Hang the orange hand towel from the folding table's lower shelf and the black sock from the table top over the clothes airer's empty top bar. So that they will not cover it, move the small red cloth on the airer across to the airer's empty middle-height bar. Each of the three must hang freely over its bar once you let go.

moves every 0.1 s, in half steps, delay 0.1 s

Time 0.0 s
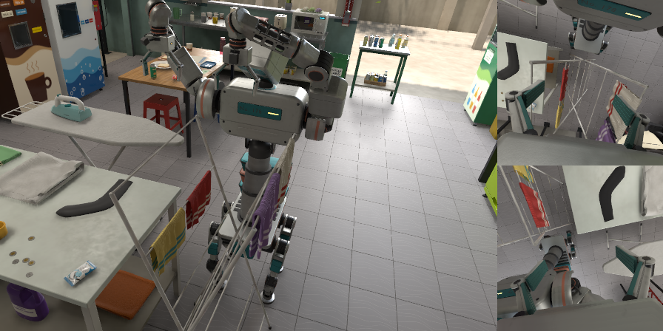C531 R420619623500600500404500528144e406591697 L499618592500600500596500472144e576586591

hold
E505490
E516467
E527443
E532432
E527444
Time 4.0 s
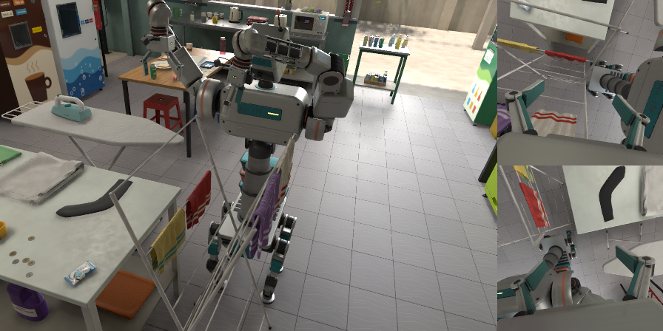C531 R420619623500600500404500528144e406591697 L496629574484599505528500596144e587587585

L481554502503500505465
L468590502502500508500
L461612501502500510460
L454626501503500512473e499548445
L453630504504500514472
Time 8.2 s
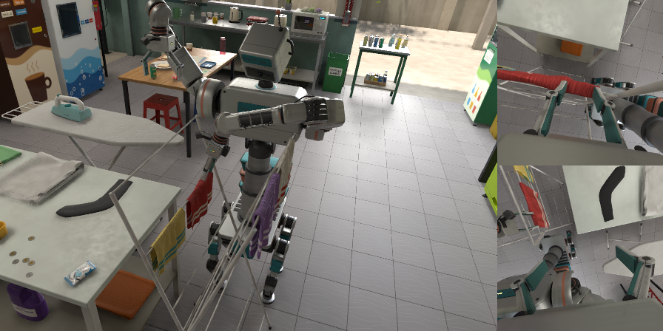C531 R421619623500600500404500528144e406591697 L473704577470595509528500596061e573619561

L498508501500500500490
L498508501500500500490
L498508501500500500490
L498508501500500500490
L498508501500500500490
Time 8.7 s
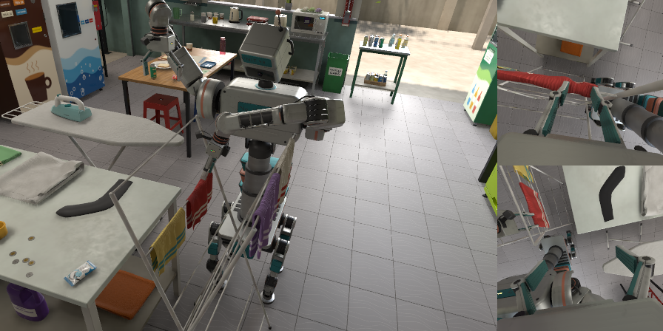C531 R421619623500600500404500528144e406591697 L473704577470595509528500596051e573620561

L499510498499500498494
hold
hold
L498510501500500500490
L498510501500500500490
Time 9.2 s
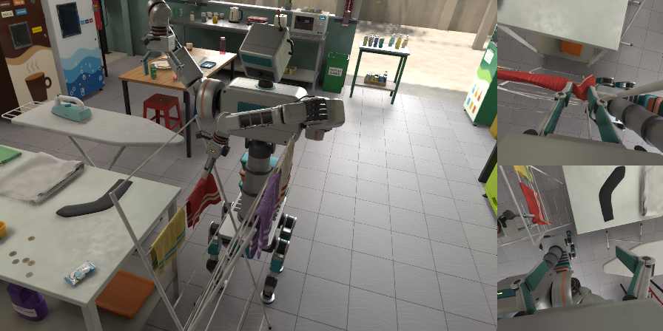C531 R421619623500600500404500528144e406591697 L473704577471595509528500596036e573620561

L498510501500500500490
L498512501500500500490
L496514502500500500490
L497512499500500500492
L497512499500500500492
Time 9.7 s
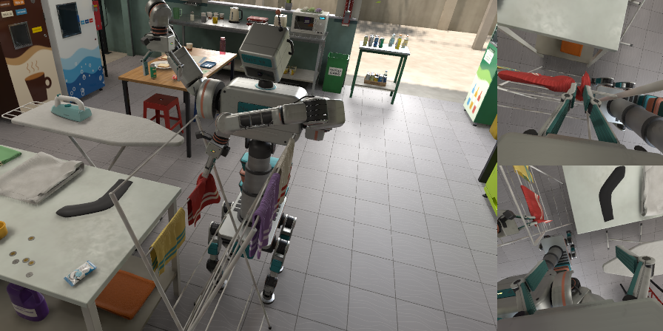C531 R421619623500600500404500528144e406591697 L473704577470595509528500596016e573620561

L497512499499500498492
hold
hold
hold
L497512499500500500495
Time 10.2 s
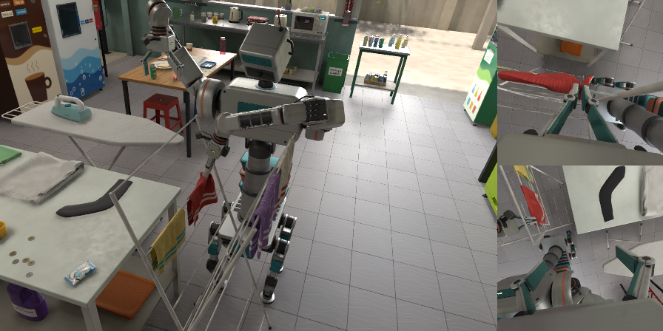C531 R421619623500600500404500528144e406591697 L472704577470595509528500596008e572620561

hold
hold
hold
hold
hold
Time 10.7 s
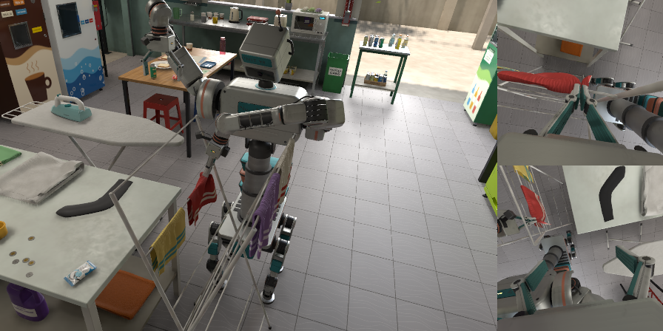C531 R421619623500600500404500528144e406591697 L472704577470595509528500596002e572620561

hold
hold
hold
hold
hold
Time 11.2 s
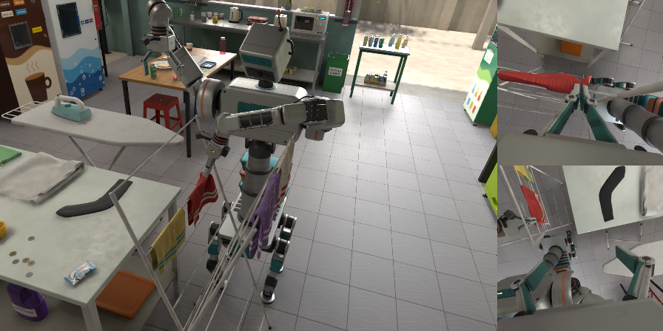C531 R421619623500600500404500528144e406591697 L472704577470595509528500596002e572620561

hold
hold
hold
hold
hold
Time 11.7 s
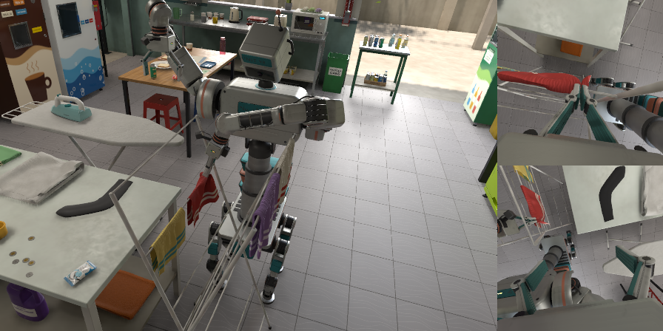C531 R421619623500600500404500528144e406591697 L472704577470595509528500596002e572620561

hold
hold
hold
hold
hold
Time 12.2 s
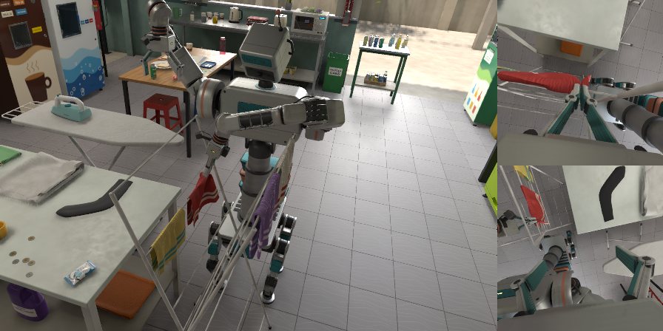C531 R421619623500600500404500528144e406591697 L472704577470595509528500596002e572620561

hold
hold
hold
hold
hold
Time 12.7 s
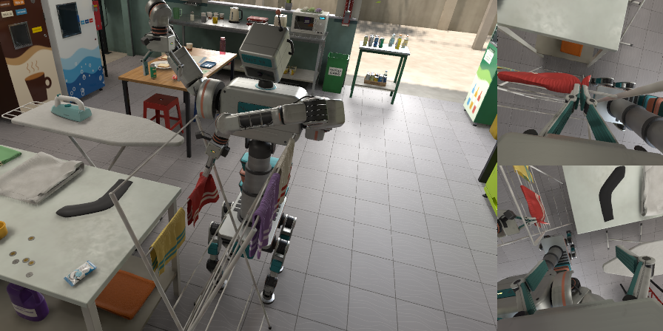C531 R421619623500600500404500528144e406591697 L472704577470595509528500596002e572620561

L502488495
L506464489
L509432482499500498500
L512408479498500496500
L514392474497500493500
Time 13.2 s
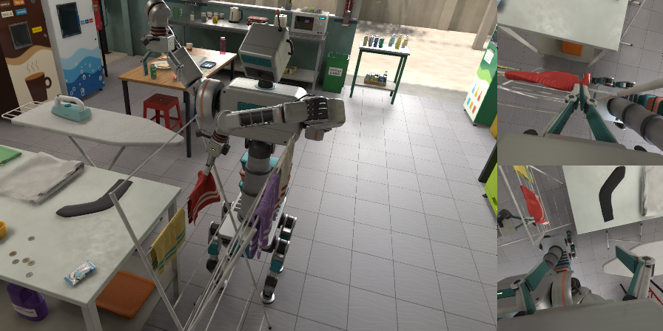C531 R420619623500600500404500528144e406591697 L473700575471595509528500596002e574618561

L514384469496500491500
L514376465495500489500
L515374462494500487500
L522374457493500485500
L529380449493500485500
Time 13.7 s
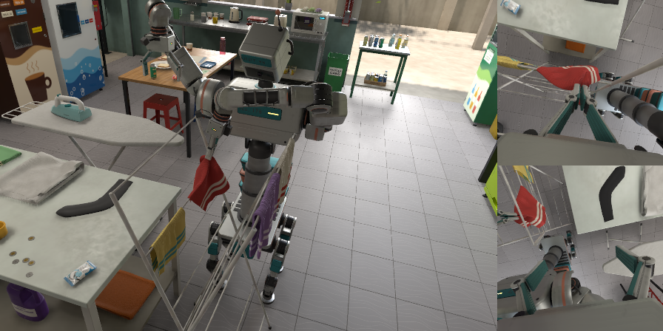C531 R420619623500600500404500528144e406591697 L476675568476597506528501596002e576607568

L543392436493498485500
L556406426492498484500
L570424414491498485500
L579440408491500485500
L585458403492500484500
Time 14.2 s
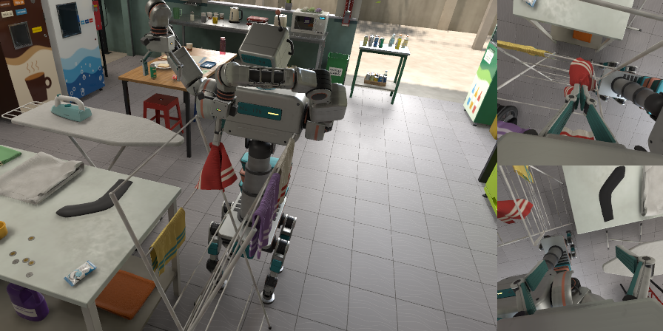C531 R420619623500600500404500528144e406591697 L486652555487599501528503596002e575598576

L588470400492500484500
L591476398492500484500
L591478398491500485500
L591478401491498485500
L588480404493498485500
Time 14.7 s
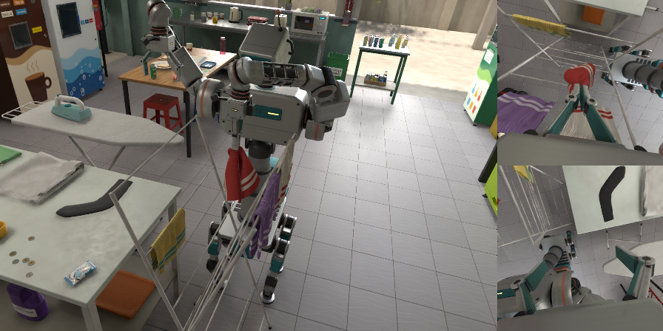C531 R420619623500600500404500528144e406591697 L505645533497600495529505596002e579597576

L574482417494500487500
L556488436495500489500
L533492462
hold
hold
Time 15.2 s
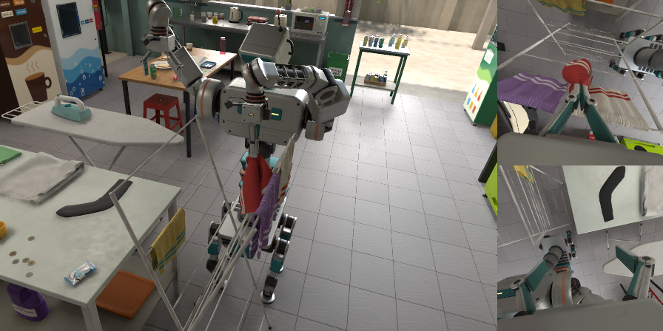C531 R420619623500600500404500528144e406591697 L519642517506599492529506596002e578598575

hold
hold
hold
hold
hold
